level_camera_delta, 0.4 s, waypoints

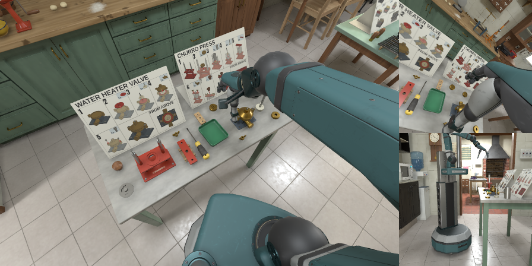R 85 438 356, -1 100 0, -26 0 97, 96, tips 15 -12 123, 23 106 124, 6 106 125. Base. Head 19 60. Camera 1643, 0 87 50, 100 0 0

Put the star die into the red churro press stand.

R513504510500505500484t500512501i501485501m500488500
